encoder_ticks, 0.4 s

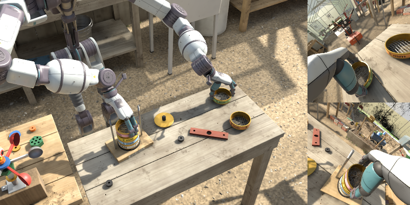R joints 104 34 -121 116 37 -65 104, 621 -46 925, -1 0 -100, 100 0 -1, 94, tips 21 1 154, 34 116 155, 9 117 155. L joints 32 49 -30 93 14 -91 93, 645 530 813, 1 1 -100, -31 -95 -1, 95, tips 21 -3 153, 34 -118 156, 9 -119 154. Torso joints 547. Base. Camera 1568 -449 2088, -61 36 -71, 55 83 -5
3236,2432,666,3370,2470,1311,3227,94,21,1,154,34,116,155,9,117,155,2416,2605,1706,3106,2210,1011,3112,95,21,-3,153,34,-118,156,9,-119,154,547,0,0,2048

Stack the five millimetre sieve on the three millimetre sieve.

3225,2430,666,3364,2459,1312,3230,79,22,35,153,33,100,156,9,97,153,2416,2604,1705,3105,2211,1012,3111,80,21,-28,152,33,-109,157,9,-101,153,547,0,0,2048
